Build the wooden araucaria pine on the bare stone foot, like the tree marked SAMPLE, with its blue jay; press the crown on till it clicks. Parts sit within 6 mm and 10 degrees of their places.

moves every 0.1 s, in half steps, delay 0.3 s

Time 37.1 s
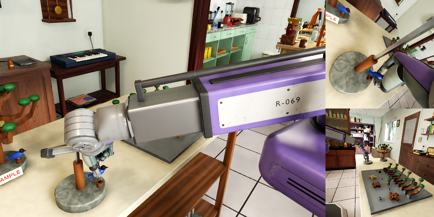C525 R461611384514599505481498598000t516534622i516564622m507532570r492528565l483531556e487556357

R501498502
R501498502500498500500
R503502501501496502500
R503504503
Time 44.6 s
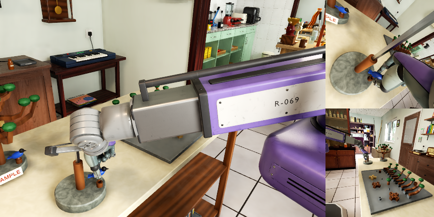C525 R461613384510599502482500598000t516534622i516564622m507532570r492528565l483531556e489556358

R501508502
R501510502
R503510501
R503498501
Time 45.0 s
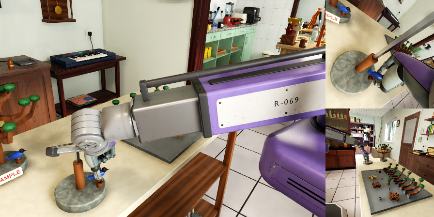C525 R461614384511599501480502598000t516534622i516564622m507532570r492528565l483531556e489557359

hold
hold
hold
hold
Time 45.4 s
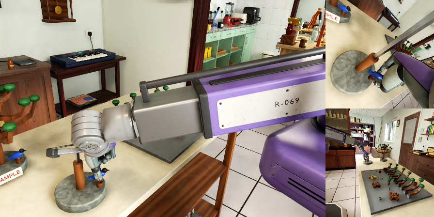C525 R461614384511599501480502598000t516534622i516564622m507532570r492528565l483531556e489557359

hold
R501496502
R501494502
R502492499
R502492499
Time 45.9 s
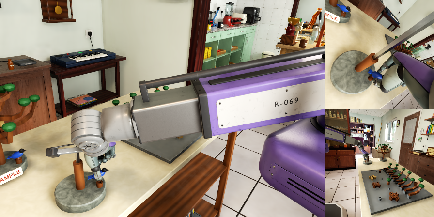C525 R461614384511599501480502598000t516534622i516564622m507532570r492528565l483531556e489557359

hold
hold
hold
R501498502499500498500
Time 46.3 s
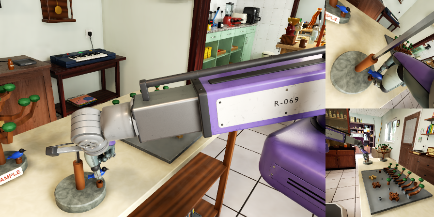C525 R461613384511599501480502598000t516534622i516564622m507532570r492528565l483531556e489556359

R501500502499500496500
R501502504497500497500
R503506501
R503510501
R502510499
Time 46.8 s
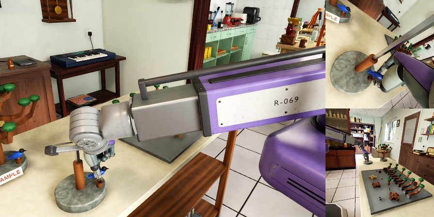C525 R461613384513599500480503598000t516534622i516564622m507532570r492528565l483531556e488556359

R503498501
hold
R501498502
hold
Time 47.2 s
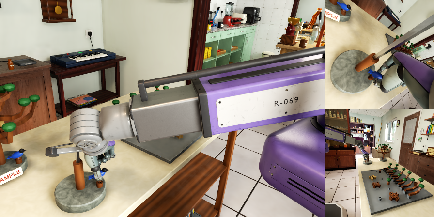C525 R461614384513599499480503598000t516534622i516564622m507532570r492528565l483531556e488557360

hold
hold
hold
R503496501
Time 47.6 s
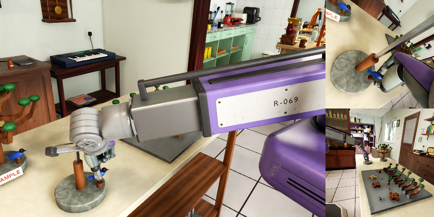C525 R461614384513599499480503598000t516534622i516564622m507532570r492528565l483531556e488557360

R503494501
R501492502t501518493
R500492500
hold
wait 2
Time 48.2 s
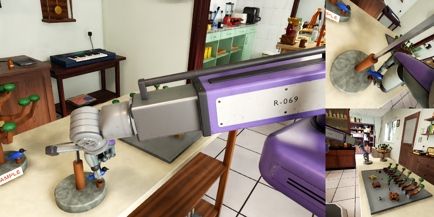C525 R461613385513599499480503598000t516534622i516564622m507532570r492528565l483531556e488556360

R503500501
R503500501501504502500
R503504501501506502500
R503508501
R503510501
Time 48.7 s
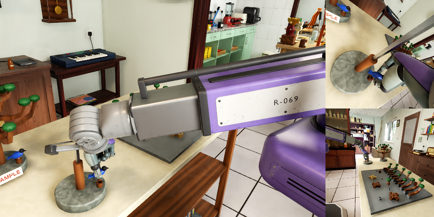C525 R461613385512599499481503598000t515534622i516564622m507532570r492528565l483531556e488556360

R503508501
R500508500
R501510502
R501510502
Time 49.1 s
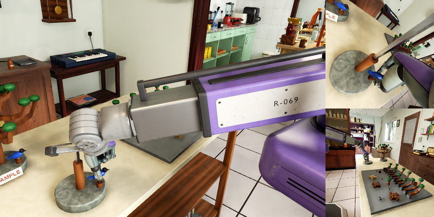C525 R461614384512599499483503598000t515534622i516564622m507532570r492528565l483531556e488557359

R503508501t504518493
R503506501
hold
hold
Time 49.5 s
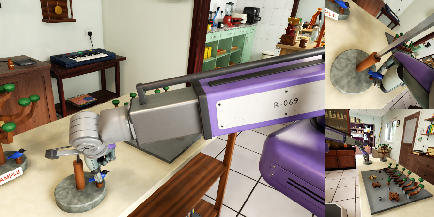C525 R461616384512599499483503598000t515534622i516564622m507532570r492528565l483531556e488559359

R501498502
hold
hold
hold
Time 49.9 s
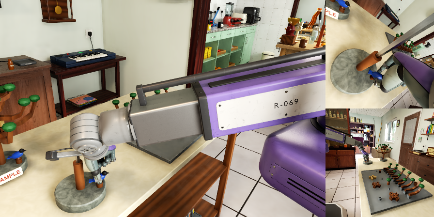C525 R461617384512599499483503598000t515534622i516564622m507532570r492528565l483531556e488559359

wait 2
Rt502510497i501490498
Rt500501500i500499500r500500499
Rt500499500i500501500r500500499
Rr499500500
R503500501t500500499i500501500r499500500
